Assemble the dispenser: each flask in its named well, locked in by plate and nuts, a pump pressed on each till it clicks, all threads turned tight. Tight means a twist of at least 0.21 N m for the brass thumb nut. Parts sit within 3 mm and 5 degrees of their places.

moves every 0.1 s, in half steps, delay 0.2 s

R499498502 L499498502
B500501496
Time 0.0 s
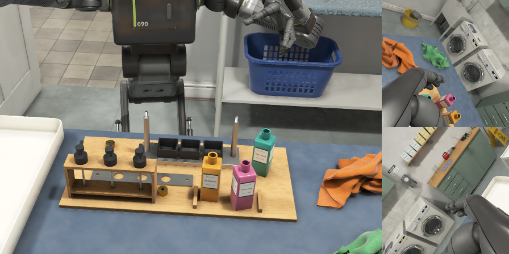C536 R439599530561518423421517441096t515488623i521606624m504606625r487607622l472604602e364626591 L554637547442530424419467549096t515512623i521394624m504394625r487393622l472396602e603672630

B498504485
B496507471
B495510457
B494513445
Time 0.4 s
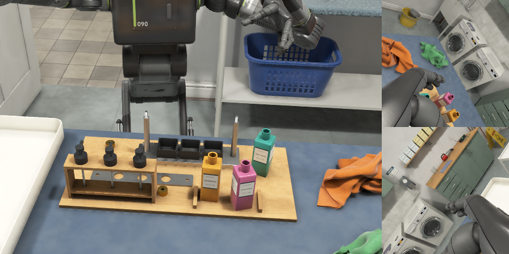C536 R436599531559518421419517444096t515488623i521606624m504606625r487607622l472604602e364626593 L551638545439530426421467552096t515512623i521394624m504394625r487393622l472396602e603672628

B493516436
B493518429
B493518425
B493517427
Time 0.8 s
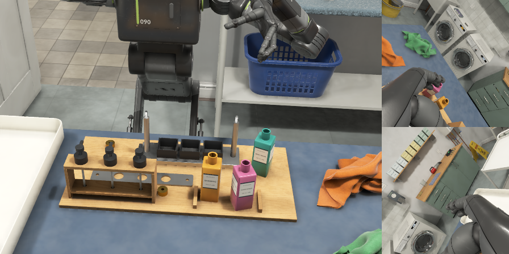C536 R419599545542518411410517461096t515488623i521606624m504606625r487607622l472604602e360626621 L534637535426530440433467566096t515512623i521394624m504394625r487393622l472396602e601672605

B493517430
R496500500 B493516437
B494513448
B495510460
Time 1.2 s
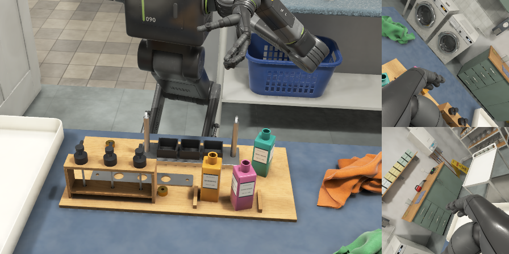C536 R404599562523518404403517480096t515488623i521606624m504606625r487607622l472604602e362626649 L515637529415530456448467579096t515512623i521394624m504394625r487393622l472396602e594672583

B497506474
B499502488
hold
hold
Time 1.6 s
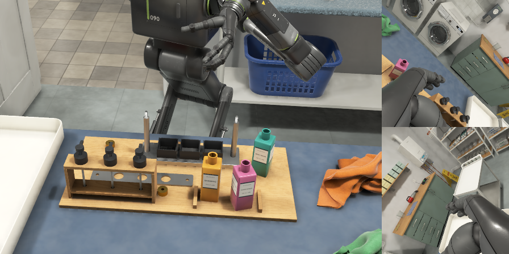C536 R399599570514518403402517488096t515488623i521606624m504606625r487607622l472604602e364626659 L507637527412529463455467583096t515512623i521394624m504394625r487393622l472396602e591672575

hold
L500498502
hold
hold
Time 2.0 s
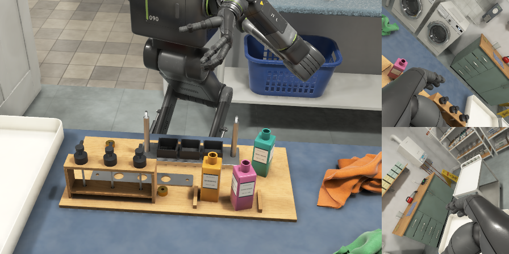C536 R398599570515518403402517488096t515488623i521606624m504606625r487607622l472604602e364626660 L506637527412530463455467583096t515512623i521394624m504394625r487393622l472396602e590672575

hold
hold
L508494500t500495501i500505501m500505500r500505500l500503502
L522492497500504498500t500490501i500510501m500511500r500511500l500508504
L541506490497510495500t500492501m500512500r500512500l500509504
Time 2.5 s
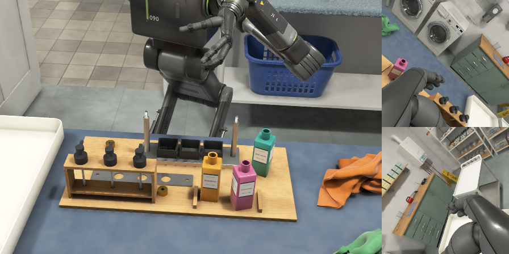C536 R398599570515518403402517488096t515488623i521606624m504606625r487607622l472604602e364626660 L506637527412530463455467583096t515512623i521395624m504394625r487393622l472396602e590672575

L552524487493518489500t500494500i500505500m500505500r500505500l501507503
L560538485492524485500t500497500r500504500l501500500
L562542485489530482500t500489501i500506501m500502500l500501501e550516570
L560546483489534480500t500498500i500502500r500502500
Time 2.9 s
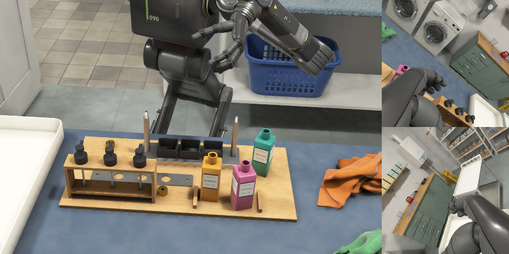C536 R399599570515518403402517488096t515488623i521606624m504606625r487607622l472604602e364626660 L516642525410534472462473589082t515501624i521405625m504404625r488405622l472405607e602672586

L557550482489534480500t500491500i500504500m500503500r500501500
L555552482489532480500t501482499i500509500m500505500
L554554485488532478500t500503500i500499500m500501500
L554554485488534478500i500497500
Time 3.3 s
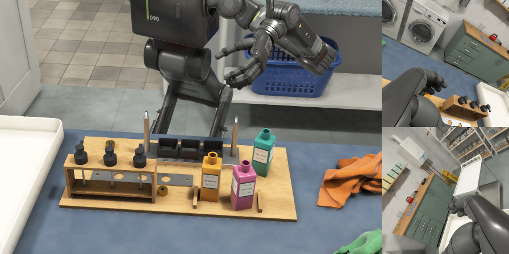C536 R399599570515518403402517488096t515488623i521606624m504606625r487607622l472604602e364626660 L527651522411543488479483596071t515494625i521409626m504407625r488407622l472406607e605678594

L554554485488534478500
L552556485489534480500
L550556486488534478500
L550556486488534478500
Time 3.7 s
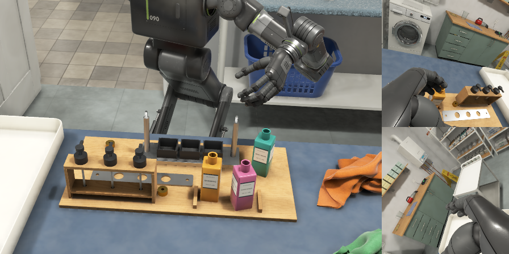C536 R399599570515518403402517488096t515488623i521606624m504606625r487607622l472604602e364626660 L539662519417555505501492600075t515498625i521408626m504408625r488407622l472406607e604685596

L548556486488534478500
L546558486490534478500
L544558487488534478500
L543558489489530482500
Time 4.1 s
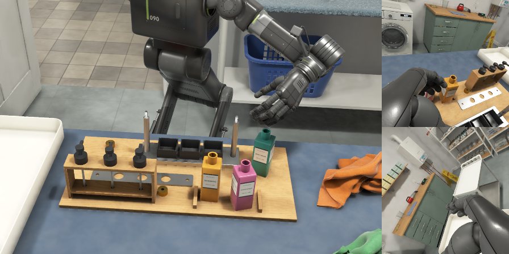C536 R399599570515518403402517488096t515488623i521606624m504606625r487607622l472604602e364626660 L550675516428567519524498597076t515499625i521408626m504408625r488407622l472406607e603685596

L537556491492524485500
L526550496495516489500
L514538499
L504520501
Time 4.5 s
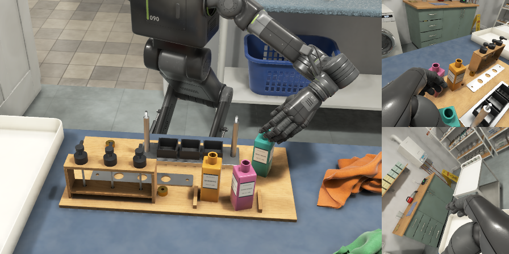C536 R399599570515518403402517488096t515488623i521606624m504606625r487607622l472604602e364626660 L559687514441576528543500591076t515499625i521408626m504408625r488407622l472406607e602683593

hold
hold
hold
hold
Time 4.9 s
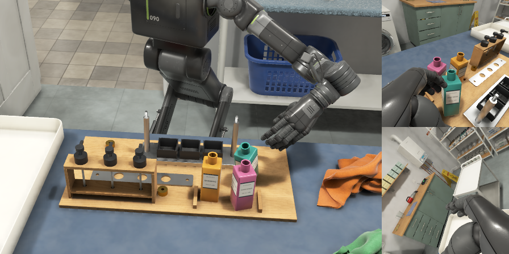C536 R399599570515518403402517488096t515488623i521606624m504606625r487607622l472604602e364626660 L560691514443577528544500590076t515499625i521408626m504408625r488407622l472406607e602685593

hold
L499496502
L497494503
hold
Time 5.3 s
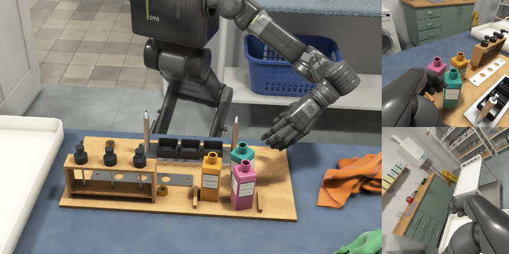C536 R399599570515518403402517488096t515488623i521606624m504606625r487607622l472604602e364626660 L560691514443577528544500590076t515499625i521408626m504408625r488407622l472406607e602685593

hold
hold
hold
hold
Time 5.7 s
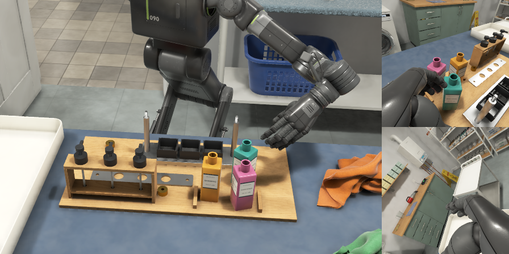C536 R399599570515518403402517488096t515488623i521606624m504606625r487607622l472604602e364626660 L560691514443577528544500590076t515499625i521408626m504408625r488407622l472406607e602685593

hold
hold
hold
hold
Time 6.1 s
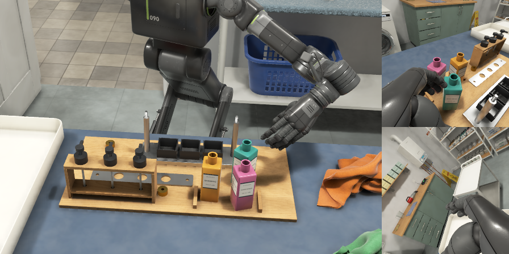C536 R399599570515518403402517488096t515488623i521606624m504606625r487607622l472604602e364626660 L560691514443577528544500590076t515499625i521408626m504408625r488407622l472406607e602684593

L496494499500496500500
L491490498500490500500
L489490499500480498500
L487492499500470498500
L487494497498464500500
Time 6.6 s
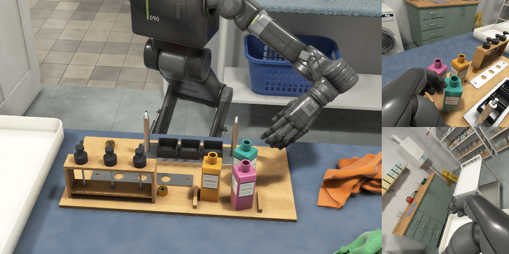C536 R399599570515518403402517488096t515488623i521606624m504606625r487607622l472604602e364626660 L559690513441577524537500593076t515499625i521408626m504408625r488407622l472406607e602685594

L485494498499462502500
L485496498500462502500
L483496498500462500500
L483498496500462500500
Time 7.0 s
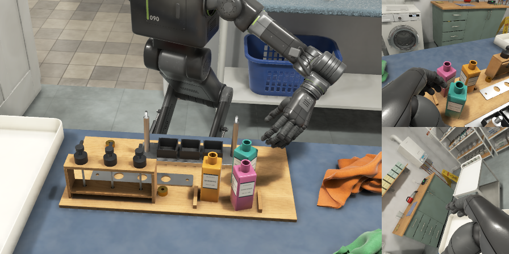C536 R399599570515518403402517488096t515488623i521606624m504606625r487607622l472604602e364626660 L556689512437577509515500599076t515499625i521408626m504408625r488407622l472406607e604688599

L483498496500462500500
L483498496500462500500
L483498498500462500500
L483500498500462500500
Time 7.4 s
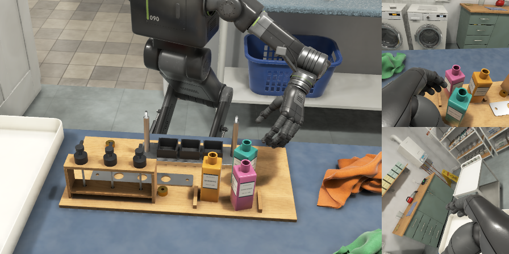C536 R399599570515518403402517488096t515488623i521606624m504606625r487607622l472604602e364626660 L553689511437577492488500599076t515499625i521408626m504408625r488407622l472406607e605690603

L483500496500462500500
L483500496500462500500
L481500497500462500500
L481500497500462502500
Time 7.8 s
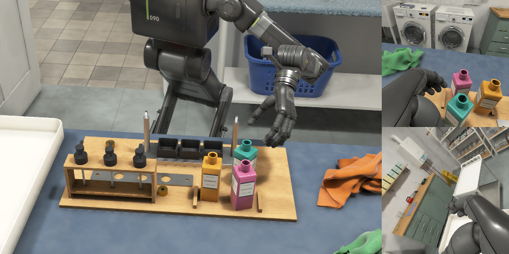C536 R399599570515518403402517488096t515488623i521606624m504606625r487607622l472604602e364626660 L550690509441577475462500592076t515499625i521408626m504408625r488407622l472406607e604692604

L482500494499462502500
L482502494500464500500
L483502496500466500500
L484504496500474500500e481502474
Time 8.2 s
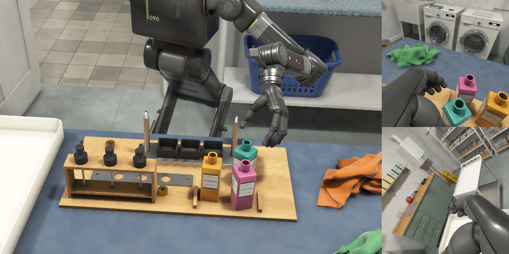C536 R399599570515518403402517488096t515488623i521606624m504606625r487607622l472604602e364626660 L547690507449576460439500579076t515499625i521408626m504408625r488407622l472406607e602692600

L486506495500484500500
hold
L496500501500498500500
hold
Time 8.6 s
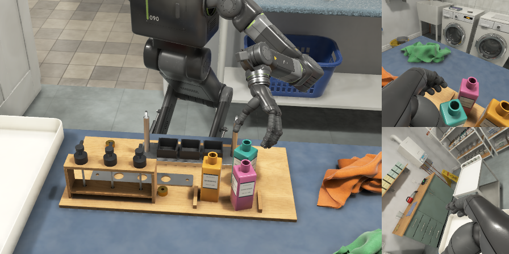C536 R399599570515518403402517488096t515488623i521606624m504606625r487607622l472604602e364626660 L545691506457577453426500568076t515499625i521408626m504408625r488407622l472406607e597693594

hold
hold
L495526495t500496500i500504500m500506500r500506500l500505502
L491552488500498500500t500490500i500510500m500511500r500511500l500511502
L488560486t500490500i500510500m500512500r500512500l500512501
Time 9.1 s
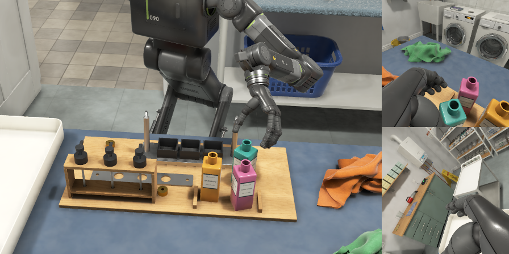C536 R399599570515518403402517488096t515488623i521606624m504606625r487607622l472604602e364626660 L544693506457577452426500568075t515498625i521409626m504409625r488408622l472407608e597694594

L491546490t500490500i500510500m500512500r500512500l500511500
L493532496t500491500i500511500m500511500r500511500l500510500
L495520497t500491500i500510500m500505500r500505500l500505500
L498508499t500492500i500506500r500505500l500504500
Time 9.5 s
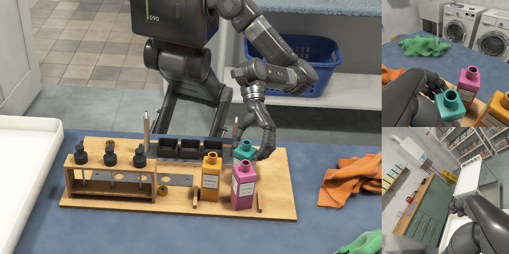C536 R399599570515518403402517488096t515488623i521606624m504606625r487607622l472604602e364626660 L543703503457577452426500567048t515486625i521422626m504424625r488424622l472422609e594699596

L498504500t500494499i500504499m500503499r500505500l500504500
Lt501477495i500513497m500508498r500503499
Lt502462488i499521494m500512496r500505499
Lt503458486i499522494m500512497r500506499
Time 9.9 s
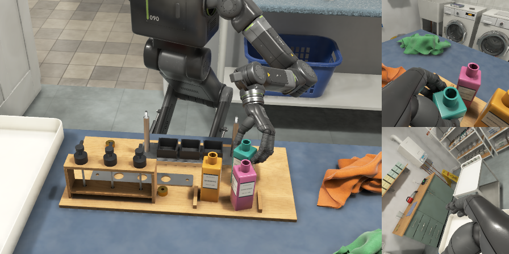C536 R399599570515518403402517488096t515488623i521606624m504606625r487607622l472604602e364626660 L543705503457576452426500567044t516485625i521425626m504426625r487427622l472427609e594700596

Li499524493m500515496r500505499l500502500
L498500500t502462487i500523494m501514496l500504500
Lt501465489i500521495m501513497
Lt500471492i500518496m501510498r501504499
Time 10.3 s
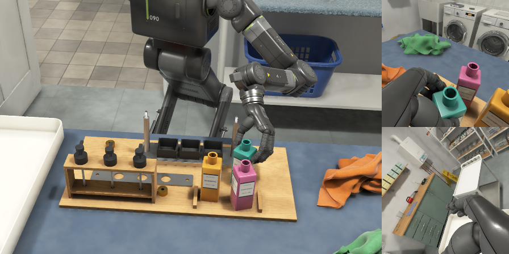C536 R399599570515518403402517488096t515488623i521606624m504606625r487607622l472604602e364626660 L542705503457577452426501567042t516483625i521426625m504427625r487427621l472430609e594700596

Lt499476494i499515497m500509498r501503499
Lt499479495i499513497m500508498
Lt499482496i499511498r500502500
Lt499483497i500511498m500507498r500501500
L498492500t499479496i500512498m500508498r500502500
L499478502t500474495i500514497m500509498e504488493
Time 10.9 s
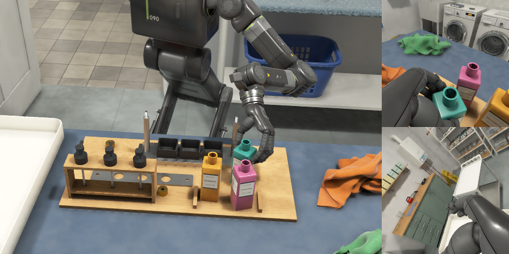C536 R399599570515518403402517488096t515488623i521606624m504606625r487607622l472604602e364626660 L542705503457576452426500567043t516484624i521426625m504427625r488427621l472432609e594700596

L495458503500504500500t501471494i499515497m500510498r500503499e507480486
L487440507500510500500t501471493e508474482
L476436512500518500500m501510497
L464440519500528500500t501473494i500515497
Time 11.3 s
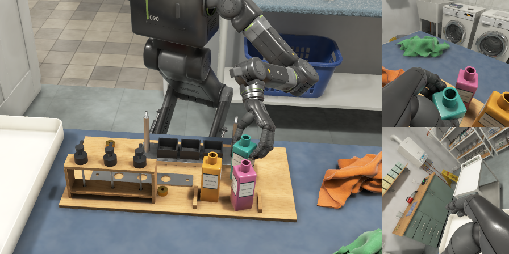C536 R399599570515518403402517488096t515488623i521606624m504606625r487607622l472604602e364626660 L542700503456577453427500568043t515484624i521426625m504427626r488427621l472432609e594698595

L449450525499534502500
L439460530498536500500t501475495i500514497m500509498
L432468533500538500500t500476495i500513497r500502500
L428476534500540500500t500477495
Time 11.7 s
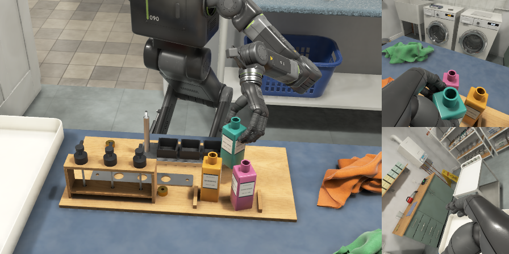C536 R399599570515518403402517488096t515488623i521606624m504606625r487607622l472604602e364626660 L533689508447576462442500581042t515484624i521427626m504427626r487427621l472432609e595693592

L428484534500538500500t500478496i500512498m501508498
L426490535500538500500
L426494535500540500500
L424498535500540502500t501479496
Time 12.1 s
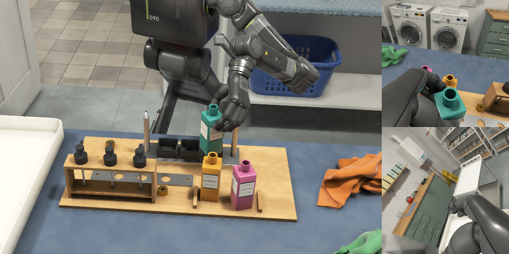C536 R399599570515518403402517488096t515488623i521606624m504606625r487607622l472604602e364626660 L519685515440577478465500594043t515484624i521427626m504427626r487427622l472432609e593692588

L426502535500538502500i499511498
L426506535500538500500
L432512531500534500500
L435516530500530500500
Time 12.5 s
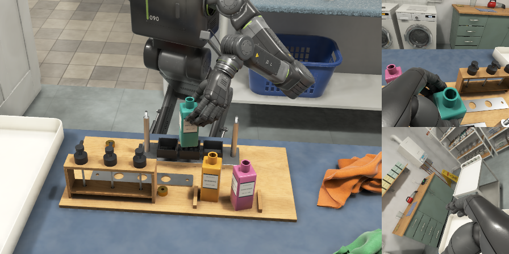C536 R399599570515518403402517488096t515488623i521606624m504606625r487607622l472604602e364626660 L503685523436576495492500600043t515484624i521427626m504427626r487427622l472432609e588694585

L447520526498522500500
L464520519498514500500
L481516513
hold
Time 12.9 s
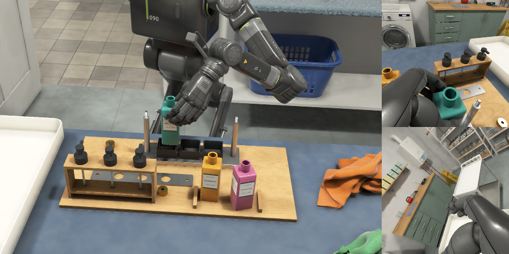C536 R398599570515518403402517488096t515488623i521606624m504606625r487607622l472604602e364626660 L490690529436577507512501599043t515484624i521427626m504427626r487427622l472432609e582698582

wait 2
L500498500
hold
L502504501500496500500
L502508501500494500500
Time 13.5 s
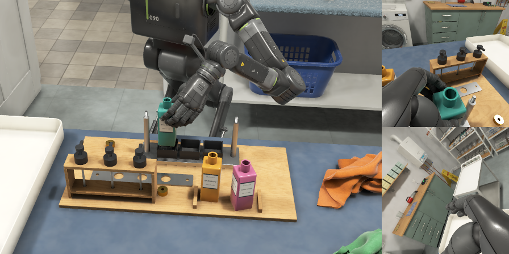C536 R398599570515518403402517488096t515488623i521606624m504606625r487607622l472604602e364626660 L489691530436577508513501599043t515484624i521427626m504427626r487427622l472432609e581698583

L502518501e509504510
L500526502
L502530501
L500528502
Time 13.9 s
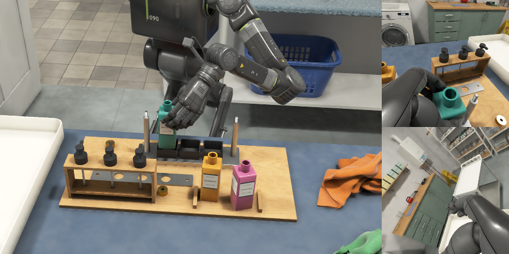C536 R398599570515518403402517488096t515488623i521606624m504606625r487607622l472604602e364626660 L490695530436577506510501599043t515484624i521427626m504427626r487427622l472432609e583699585

L500522500
L500518502
L500508502
L500502502
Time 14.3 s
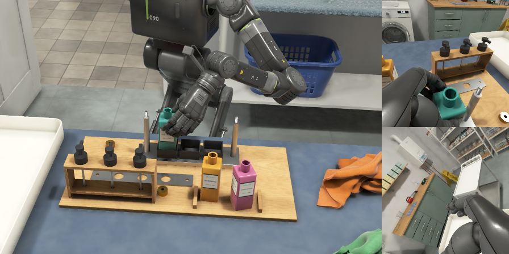C536 R398599570515518403402517488096t515488623i521606624m504606625r487607622l472604602e364626660 L490700530436577506510500599043t515484624i521427626m504427626r487427622l472432609e583701587

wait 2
Lt501489499i500506499m500504499r500501500
L500496500t499500500i500501500m500501500r500501500
Lt500501500i500499500m500499500r500499500l500499500
L500492502t500501500i500498500m500498500r500498500l500498500
L504482501t500501500i500497500m500497500r500497500l500497500
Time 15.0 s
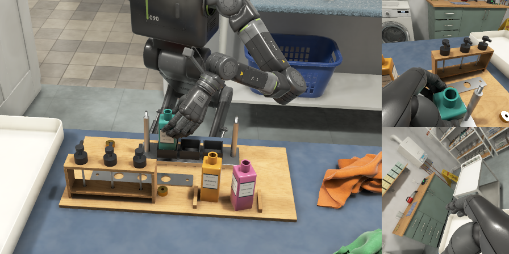C536 R398599570515518403402517488096t515488623i521606624m504606625r487607622l472604602e364626660 L490700530436577506510500599046t515487625i521426626m504426626r487427622l472432609e583701587

L508464500t500502500i500497500m500497500r500496500l500496500
L515446501t500506500i500491500m500491500r500491500l500488500
L518436500t500510499i500487499m500487499r500487500l500482500
L527436491500498502500t500511499i500486499m500486499r500486500l500482499
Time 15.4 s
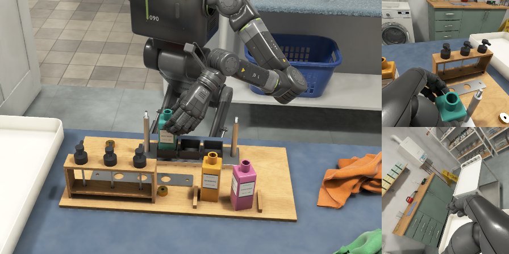C536 R398599570515518403402517488096t515488623i521606624m504606625r487607622l472604602e364626660 L492694530436577506510501599053t515489625i521421626m504422626r487421622l472426610e584699585

L538442480500496502500t500507500l501489498
L558454461500492500500l501494498
L573464447500488500500
L583476436500484502500t500499500
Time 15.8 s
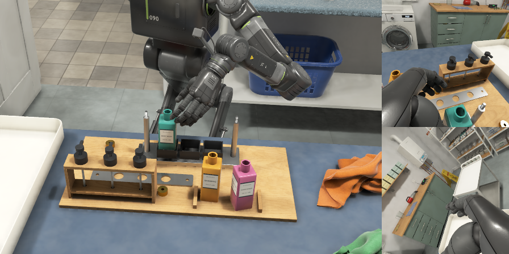C536 R398599570515518403402517488096t515488623i521606624m504606625r487607622l472604602e364626660 L499683525435576504507501600077t515499624i521408625m504408625r487408622l472408608e587692583

L586484431500482502500
L585492429500482502500
L584496430500484502500
L585502427498482500500
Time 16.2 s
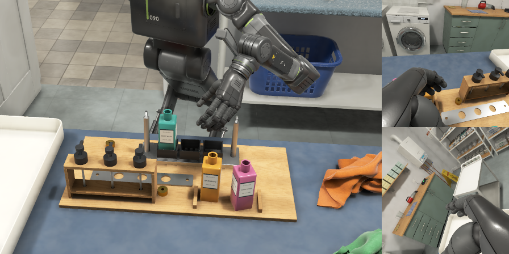C536 R399599570515518403402517488096t515488623i521606624m504606625r487607622l472604602e364626660 L514679513434575498497500600076t515499624i521407625m504408625r487408622l472406607e591689584

L581508428498482500500
L581514426500482500500
L577522429500484502500
L563534437500484502500
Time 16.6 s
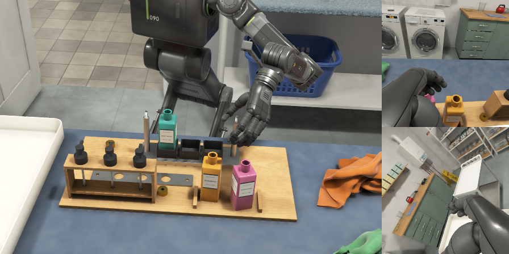C536 R399599570515518403402517488096t515488623i521606624m504606625r487607622l472604602e364626660 L531681497434575490485500599076t515498624i521407625m504408625r487408622l472406607e593686585

L545542450498488500500
L523540468498492500500
L508536482
L499520494
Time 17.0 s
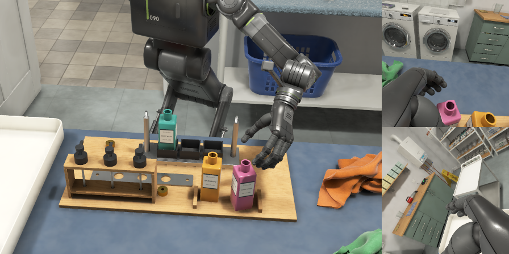C536 R399599570515518403402517488096t515488623i521606624m504606625r487607622l472604602e364626660 L544689484434574484476499597076t515498624i521407625m504408625r487408622l472406607e591688583

L498506500500498498500
hold
hold
hold
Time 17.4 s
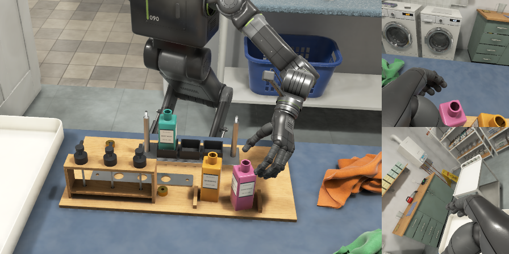C536 R399599570515518403402517488096t515488623i521606624m504606625r487607622l472604602e364626660 L544692483435574483475500597076t515498624i521407625m504408625r487408622l472406607e591689584

hold
L490522502500502500500t500494500i500507500m500506500r500505500l500505502
L484546500t500489500i500513500m500511500r500511500l500511502
L481556499t500488500i500513500m500512500r500512500l500512501
L485544499t500489500i500513500m500512500r500512500l500511500
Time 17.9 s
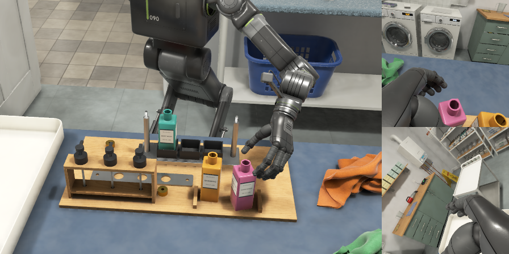C536 R399599570515518403402517488096t515488623i521606624m504606625r487607622l472604602e364626660 L543695483435574484476500597070t515496624i521411625m504411625r487410622l472409608e591689584

L488532501t500490500i500507500m500511500r500511500l500509499
L492520502t500491500i500505500m500505500r500505500l500505500
L496508501t500501500i501500500m500499500r500505500l500505500
Lt501486497i500509499m500503499r500502499
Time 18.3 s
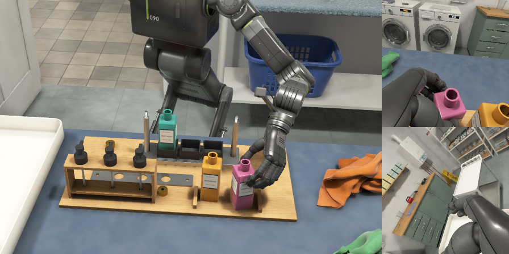C536 R399599570515518403402517488096t515488623i521606624m504606625r487607622l472604602e364626660 L540704482435574484476500597045t515484625i521424625m504425625r487425622l473424609e589694585

Lt502469492i499517497m500508498r500504499
Lt504458485i499523494m500512497r501505499
L499500502i499523494
Lt503458485i500526493m500514497l500503500
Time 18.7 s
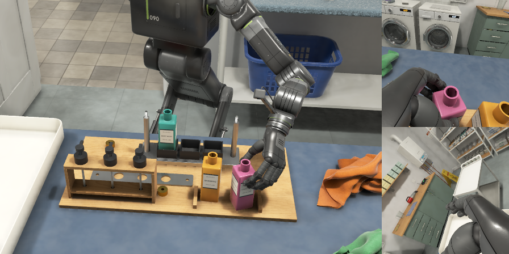C536 R399599570515518403402517488096t515488623i521606624m504606625r487607622l472604602e364626660 L540705482435574484476500597043t516482624i521425625m504425625r487426621l472427609e588694585

Lt502460486
Lt502463488i500524494m501513497
Lt501468490i499520495m501511497r500504499
Lt500473493i499516497m500509498r500503499
